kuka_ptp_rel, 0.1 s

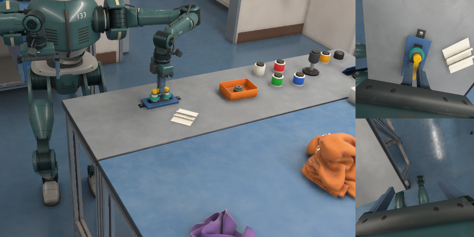R joints 112 38 -90 109 -69 97 -108, 397 -127 164, 0 0 -100, 0 -100 0, 110. L joints 112 72 -108 116 97 -90 -37, 392 328 65, 0 0 -100, 99 17 1, 11. Torso joints 258. Base. Camera 1921 -154 954, -79 29 -54, 30 95 7

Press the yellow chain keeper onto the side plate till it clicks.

L: GRIP(23.8)
